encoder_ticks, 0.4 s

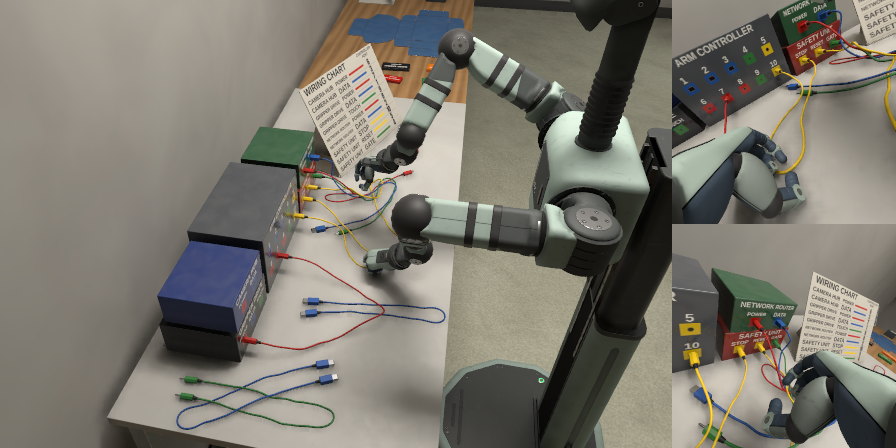R joints 121 13 32 108 57 23 69, 555 -214 933, 37 20 -91, 48 -88 0, 12, tips 14 22 90, 14 57 92, 5 37 62, -9 34 55. L joints 94 3 41 101 20 43 3, 462 -47 798, 0 -40 -92, -100 0 0, 7, tips 15 -25 90, 15 -53 91, 5 -36 63, -9 -34 56. Torso joints 761. Base. Camera 330 1032 1867, 17 -74 -65, -98 -22 -1
3423,2194,2410,3281,2691,2308,2828,12,14,22,90,14,57,92,5,37,62,-9,34,55,3112,2079,2515,3198,2271,2542,2084,7,15,-25,90,15,-53,91,5,-36,63,-9,-34,56,761,0,0,2048

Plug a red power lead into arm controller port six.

3423,2194,2410,3280,2691,2307,2827,12,14,22,90,14,57,92,5,37,62,-9,34,55,3108,2077,2512,3193,2268,2541,2082,0,14,-28,90,15,-46,92,5,-36,63,-9,-34,56,761,0,0,2048
